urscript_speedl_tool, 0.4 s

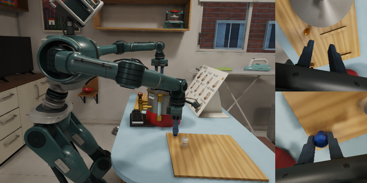R 182 390 867, 0 100 0, -24 0 -97, 26. L 156 236 1443, 0 100 0, 80 0 -60, 31. Base. Camera 428, 0 24 97, 100 -2 0

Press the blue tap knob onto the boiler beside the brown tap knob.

speedl(in_tool([-0.027, -0.022, -0.126, 0.00, 0.00, 0.00]), a=5) # right
rq_move(218) # right
speedl(in_tool([0.000, 0.000, 0.000, 0.00, 0.00, 0.00]), a=5) # left
rq_move(184) # left
set_base([0.000, 0.000, 0.000])
